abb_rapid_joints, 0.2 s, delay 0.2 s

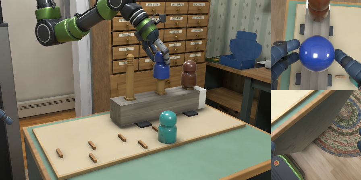R joints -11 4 90 48 -97 39, 515 -7 83, 39 43 -81, 80 -60 7, 126, tips 0 -75 146, 12 74 147, -12 74 147. L joints 30 6 113 -1 -70 136, 492 536 221, -1 53 -85, 100 -2 -3, 51, tips 0 35 145, 12 -33 147, -12 -33 147. Torso joints 770. Base. Camera 1310 -27 433, -83 47 -32, 49 87 2
T_ROB_R: MoveAbsJ [-10.7,4.2,90.5,48.1,-97.5,38.6], vmax, fine, tool0;
T_ROB_R: g_MoveTo 126.1;
T_ROB_R: Set_thumb [0.0,-74.8,145.6];
T_ROB_R: Set_index [11.5,73.6,146.7];
T_ROB_R: Set_middle [-11.5,73.6,146.7];
T_ROB_L: MoveAbsJ [30.2,6.0,112.5,-1.1,-70.4,136.5], vmax, fine, tool0;
T_ROB_L: g_MoveTo 50.9;
T_ROB_L: Set_thumb [0.0,34.9,145.5];
T_ROB_L: Set_index [11.5,-32.7,146.7];
T_ROB_L: Set_middle [-11.5,-33.5,146.8];
Set_torso [769.8];
Set_base [0.0,0.0,0.0];

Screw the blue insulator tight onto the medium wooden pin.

T_ROB_R: MoveAbsJ [-10.7,4.0,90.9,48.1,-97.5,38.6], vmax, fine, tool0;
T_ROB_L: MoveAbsJ [26.9,7.5,110.7,-12.7,-69.5,149.5], vmax, fine, tool0;
T_ROB_L: g_MoveTo 31.2;
T_ROB_L: Set_thumb [0.0,25.9,144.0];
T_ROB_L: Set_index [11.5,-25.9,145.3];
T_ROB_L: Set_middle [-11.5,-26.9,145.3];
Set_base [0.1,-0.1,0.0];
